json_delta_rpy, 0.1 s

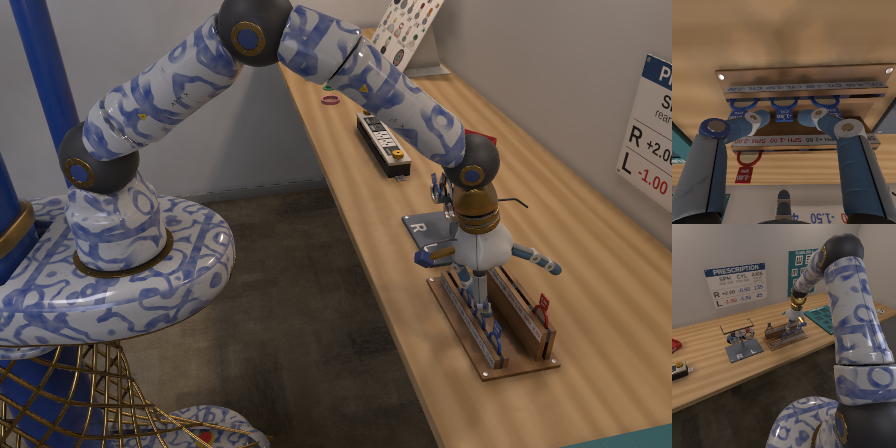R 654 -69 80, 22 4 -97, 31 94 11, 94, tips 0 -27 147, 23 13 147, -96 55 128. Camera 438 -776 680, -3 84 -55, 100 2 -2

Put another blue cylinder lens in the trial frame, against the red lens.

{"arm": {"position": {"x": 0.0, "y": -0.5, "z": -0.1}}}
